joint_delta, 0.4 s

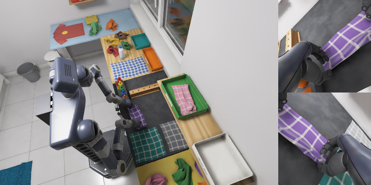R joints 61 33 -128 108 -7 -68 64, 352 -41 47, -1 1 -100, 97 23 0, 22, tips 15 29 124, 24 66 125, 6 68 125, -10 40 65, -21 39 59. L joints 73 51 -142 116 -9 -64 83, 334 145 47, 0 0 -100, -100 5 0, 22, tips 15 -29 124, 24 -66 125, 6 -66 125, -10 -40 66, -22 -39 59. Torso joints 659. Base. Camera 294 -591 1338, 12 55 -82, 95 -30 -6

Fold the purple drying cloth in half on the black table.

R500499500499500500500504t500497500i500502500m500501501r500500502l500500501 L504500492502492500504501t500501500i500501500m500500501r500500500l501500500 B500500500
